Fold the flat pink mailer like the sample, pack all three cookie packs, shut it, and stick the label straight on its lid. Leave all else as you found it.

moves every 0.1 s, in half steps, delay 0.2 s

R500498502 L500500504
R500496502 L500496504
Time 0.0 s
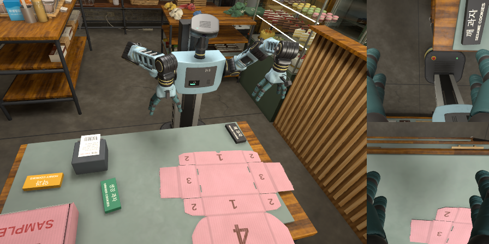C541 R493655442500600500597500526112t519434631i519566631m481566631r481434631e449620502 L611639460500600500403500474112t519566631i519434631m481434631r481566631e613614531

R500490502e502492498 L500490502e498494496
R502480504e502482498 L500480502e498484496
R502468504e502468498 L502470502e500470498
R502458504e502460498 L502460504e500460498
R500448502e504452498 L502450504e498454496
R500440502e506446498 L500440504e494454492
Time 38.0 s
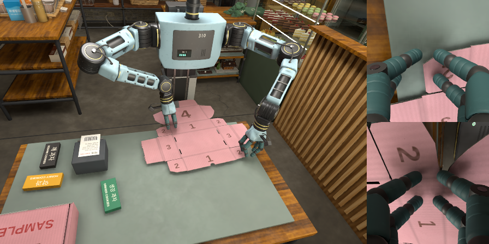C541 R501686449519597486480518596017t519485631i519519633m481514631r481485631e421601441 L589684412486598483404482478012t519514631i519486631m481455634r481515631e627599482

Ri500497499
hold
Ri500497499
Ri500496499
hold
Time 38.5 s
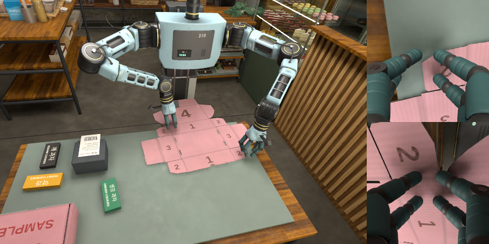C541 R501686449520597486480518596016t519485631i519517632m481514631r481485631e421601441 L589684412486598483404483478012t519514631i519486631m481455634r481515631e627599482

Ri500496499
hold
hold
hold
hold
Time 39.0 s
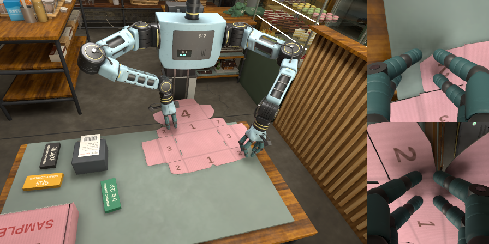C541 R501686449520597486480518596012t519485631i519514631m481514631r481485631e421601441 L589684412486598483404483478012t519514631i519486631m481455634r481515631e627599482

hold
hold
hold
Ri500499500
Ri500500501
hold
hold
Ri500501500
hold
hold
hold
hold
hold
hold
Ri500501499
hold
Ri500502500
Ri500501500
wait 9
L479508479
R496500494 L487506483
R496496494504500500500 L495504490
R496490494506500502500 L508496498
R494486494508498502500e504480496 L516486509
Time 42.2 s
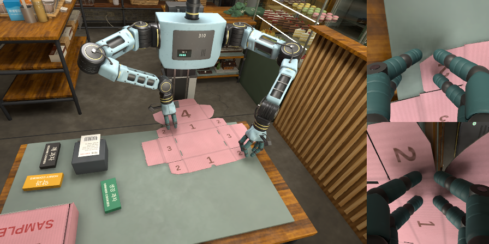C541 R501686449520597486480518596013t519485631i519515630m481514631r481485631e421601441 L590684412486598483404483478012t519514631i519486631m481456634r481515631e627599482

R488486497508498502500 L511468519
R482488501508498502500 L496448536m500553474
R478490507508498502500 L472450571m500544478
R477490509510500503500 L466474606m500489506
R484490507510498503500 L461494628m500476514
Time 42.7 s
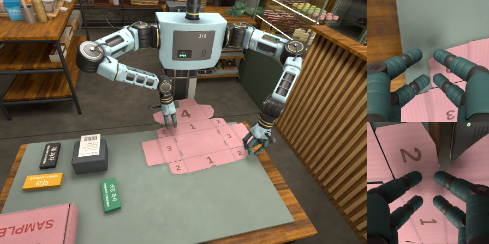C541 R499683448518598491479513597013t519485631i519515631m481514631r481485631e420598442 L593681413482597481404479480013t519514631i519485631m481506622r481516632e632597488

R486492505510498503500 L456504634m500475513
R484494503510498503500 L450506637m500483507
R480494503510498501500 L446506637
R480494505508498498500 L447504629
R484494505508498496500 L453504616
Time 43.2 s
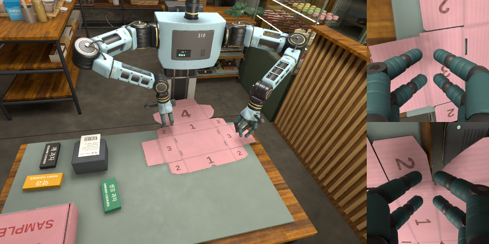C541 R496681449517599498478506597013t519485631i519515631m481514631r481485631e416596444 L585678438482596479404478480013t519514631i519485631m481489630r481515632e639596505

R488494505e479510519 L465504588504500502500e506504534
R492496502504500498500e483510515 L477502561506500502500
Re489510509 L486502531
L493500516
hold
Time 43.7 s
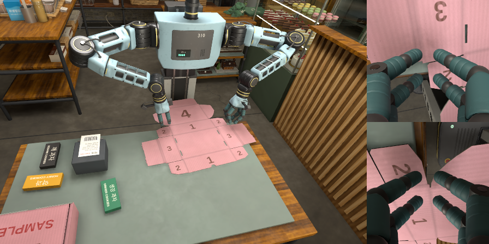C541 R492680450518598504477501597013t519485631i519515631m481514631r481485631e412597449 L576679460482596480405478480013t519514631i519485631m481486631r481515631e642598516

hold
hold
L500500502
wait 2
R502498506
R504498508 L500502502
hold
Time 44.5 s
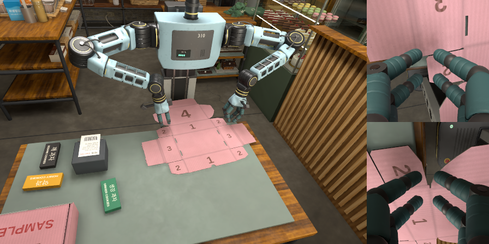C541 R492680450518598504477500597013t519485631i519515631m481514631r481485631e411598449 L575679462481596482405477480013t519514631i519485631m481486631r481515631e642598516

hold
hold
R500498500 L500500500
R502494492 L498506496500502508500
R505488480 L499514490499502514500
R512482467 L499526486497502518500
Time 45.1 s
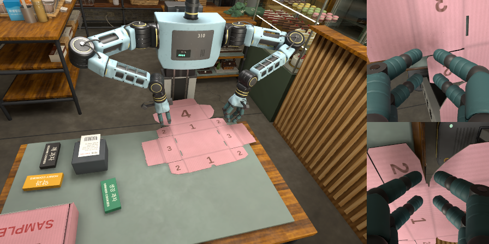C541 R493680450518598504477500597013t519485631i519515631m481514631r481485631e412598449 L575679462481596482405477480013t519514631i519485631m481486631r481515631e642598516

R517478453 L499532486497502518500
R519474445 L499528486
R519474443 L499518488500500508500e498512494
R517472443 L499508482e497512488
R519472443 L501502474e499504484
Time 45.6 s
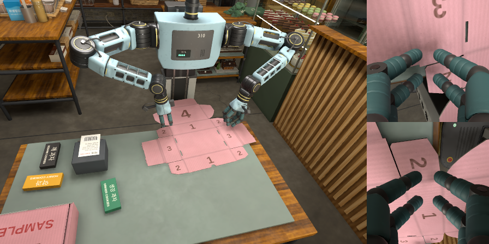C541 R495677443518598504477500597013t519485631i519515631m481514631r481485631e414596447 L575684459471594481407467482013t519514631i519485631m481486631r481515631e642600516

R519472441 L506500464
R519472441 L510500459
R519472441 L510500459
R519472441 L508498466
R523478439e537484478 L507490480m500498501
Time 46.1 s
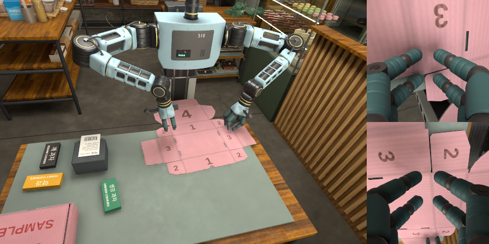C541 R499671430518598504477500597013t519485631i519515631m481514631r481485631e418593443 L576685453469593481408466481012t519514631i519486631m481486631r481515631e641601512

R528484433498500502500e548488473 L502480496
R534492428498500506500 L493468514500500496500
R541498420498500508500 L474462531504500494500
R545504416497500510500 L443470549513502489500m500501500
R547508412495500510500 L414484563521502485500
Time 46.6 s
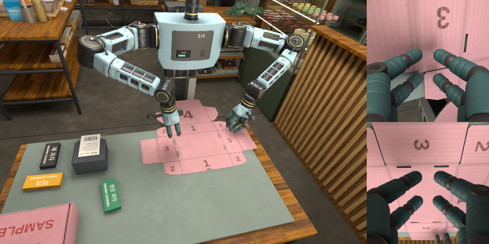C541 R505667416517599504477500597013t519485631i519515631m481514631r481485631e426591438 L577683449469593481408466481012t519514631i519486631m481485631r481515631e641600511

R547508410495502510500 L394492572525502481500
R547510410495502512500 L386496576527502479500e445500371
R547508410493502512500 L383498580527502479500e424506362
R547508412493500512500 L383498580527502481500e404510362
R547506416493500510500 L387498580527502481500m500499500
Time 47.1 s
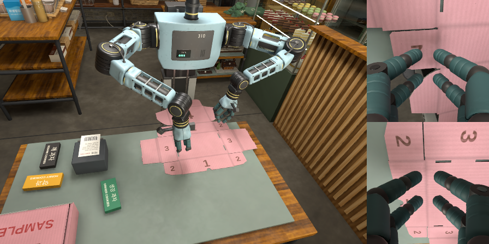C541 R515668397509600503477499597013t519485631i519515631m481514631r481485631e445593431 L560679462480598495405479479012t519514631i519485631m481486631r481515631e636599496

R542508422495500510500 L394498574527500483500
R534506438 L415498559521500487500
R524504457496500506500 L438498543515500491500
R513502479 L465498524
R506500492
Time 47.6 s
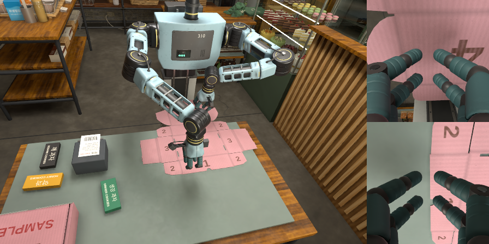C541 R524670379501600502477499597013t519485631i519515631m481514631r481485631e469598430 L538679478494599513403497477012t519514631i519485631m481485631r481515631e614603470

L496500504502500500500
L500500502
Ri500499500
hold
Rt500516496i500512501m500511500r500517493
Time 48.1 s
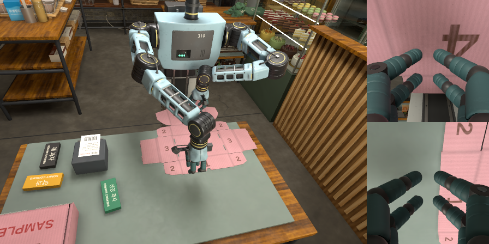C541 R526670376500600500477500597013t519485631i519515631m481514631r481485631e475600432 L534679481496598517403500477012t519514631i519485631m481485631r481515631e609604467

Rt500522492i500518503m500518503
Ri500518503m500518503r500516492
Ri500518501m500518501r500510493
Ri500519500m500519500r500507494
Ri500519499m500519499
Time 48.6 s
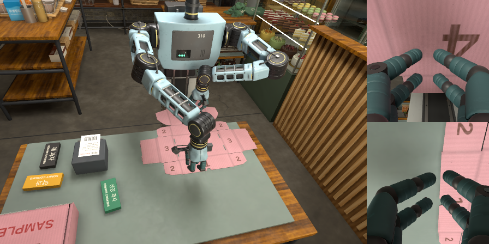C541 R526670376500600500477500597008t519504624i519529633m481528633r481500625e475600432 L534679481496598517403500477012t519514631i519485631m481485631r481515631e609604467

Ri500519498m500519498
Ri500519496m500519496
Ri500518495m500518495r500501499
Ri500518494m500518494
Ri500516493m500517493
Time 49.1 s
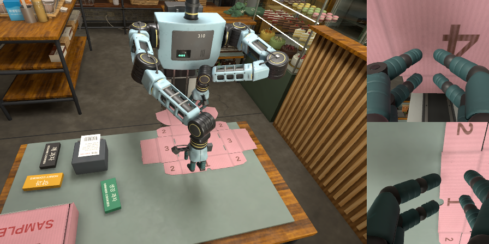C541 R526670376500600500477500597031t519507623i519555632m481554632r481507619e475600432 L534679481496598517403500477012t519514631i519485631m481485631r481515631e609604467

Ri500513495m500513495
Ri500510496m500510496
Ri500507497m500508497
Ri500507497m500508496
Ri500507497m500507496
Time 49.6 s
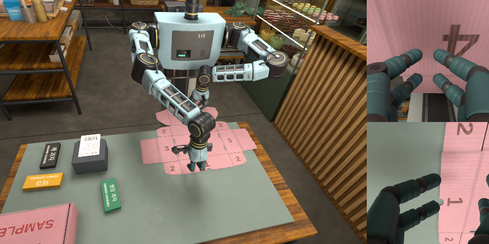C541 R526670376500600500477500597054t519507623i519577624m481577624r481507619e475600432 L534679481496598517403500477012t519514631i519485631m481485631r481515631e609604467

R498498504i500506496m500507495
Ri500507496m500507496
R498496504i500507495m500506496
Rm500505497
hold
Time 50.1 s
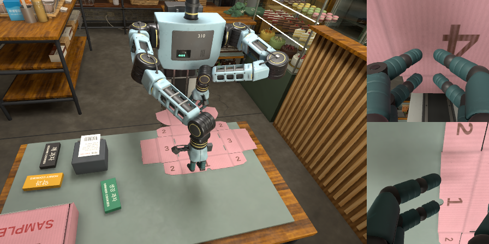C541 R526670376500600500477500597063t519507623i519587619m481588618r481507619e475600431 L534679481496598517403500477012t519514631i519485631m481485631r481515631e609604467

Ri500501499
hold
L498502502
L494516502
L490530501500498500500
L488544499
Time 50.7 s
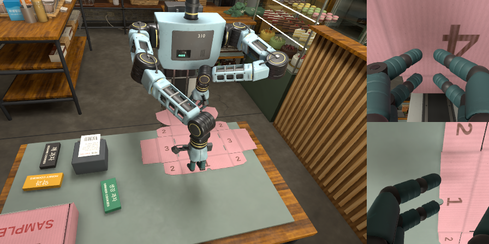C541 R526670376500600500477500597069t519507623i519592615m481592615r481507619e474600431 L533679481496598517403500477012t519514631i519485631m481485631r481515631e609604467

R498500504500498500500 L490548499500496500500
L494546502
L498540502
R498498504500498500500 L498530502
L500520502
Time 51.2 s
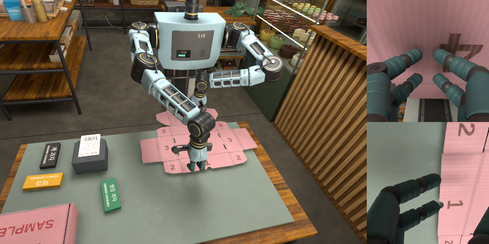C541 R526670376500600500476500597069t519507623i519592615m481592615r481507619e474600431 L532688480496598518403501475012t519514631i519485631m481485631r481515631e606609466

hold
L500504502t500501500
hold
hold
R498508508
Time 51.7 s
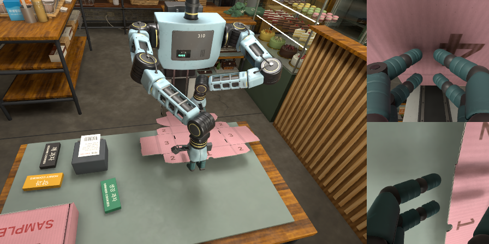C541 R525670376500600500476500597069t519507623i519592615m481592615r481507619e474600431 L532692480496598517403500475013t519514631i519485631m481485631r481515631e605612467

R497520512
R495532522
R492540528
R490536533 Lt500500501
R490526535
R490516533
